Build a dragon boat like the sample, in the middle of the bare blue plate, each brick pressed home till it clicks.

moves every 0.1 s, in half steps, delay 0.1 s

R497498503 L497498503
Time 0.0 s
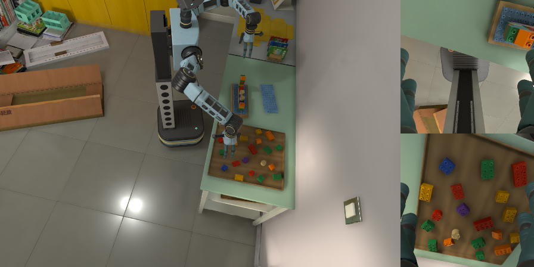C560 R551779393500600500487500599112t519434631i519566631m481566631r481434631e491703436 L587764563500600500513500401112t519566631i519434631m481434631r481566631e551719630

hold
R497496503e501508502 Le499506496
Re500516503 Le498512494
Re498526504 L498498501e498518491
Re498532504 Le498522491
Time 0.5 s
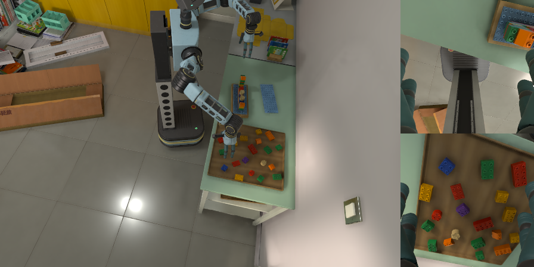C560 R551779393500600500487500599112t519434631i519566631m481566631r481434631e491705437 L587764563500600500513500401112t519566631i519434631m481434631r481566631e551721630

Re500536506 Le497526490
R498498501e500536506 Le497526490
Re501534504 Le497524490
R498500501e501528504 L497500503e498520491
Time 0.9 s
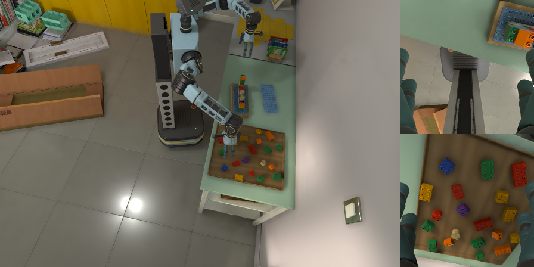C560 R551779393500600500487500599112t519434631i519566631m481566631r481434631e491710438 L587764563500600500513500401112t519566631i519434631m481434631r481566631e550725629

Re501520502 Le498514494
hold
hold
hold
